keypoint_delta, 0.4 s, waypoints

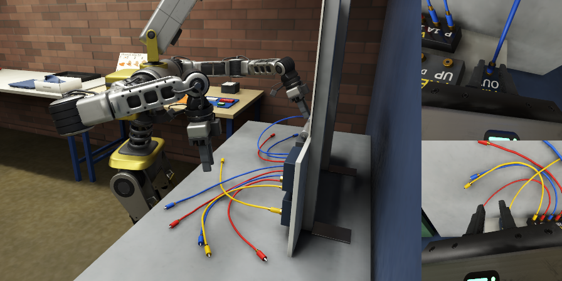R -12 363 753, 13 99 -2, 16 -1 99, 29. L 376 387 1242, 44 88 -20, 41 0 91, 28. Base. Camera 569, -1 37 93, 100 1 0

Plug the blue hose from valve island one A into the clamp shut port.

R500500500 L447453519498500531521500524 B500500500
